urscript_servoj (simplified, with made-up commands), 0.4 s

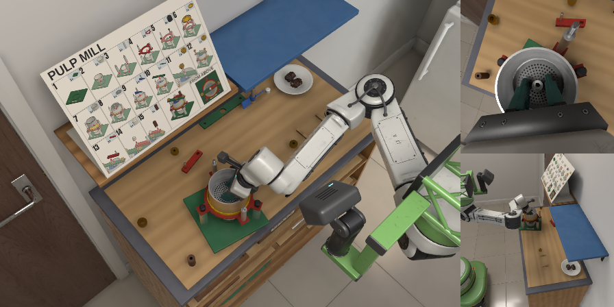R joints 37 98 -106 131 60 -64 -106, 803 179 145, 37 21 -90, 49 -87 0, 33. Torso joints 400. Base. Camera 341 601 1359, 39 -36 -85, -68 -74 0
servoj([0.6529, 1.7027, -1.8432, 2.2948, 1.0482, -1.1181, -1.8526])
rq_move(166)
set_torso([0.400])
set_base([0.000, 0.000, 0.0000])

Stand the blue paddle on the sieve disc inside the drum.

servoj([0.6644, 1.7285, -1.8159, 2.3202, 1.0735, -1.1350, -1.8403])
rq_move(174)
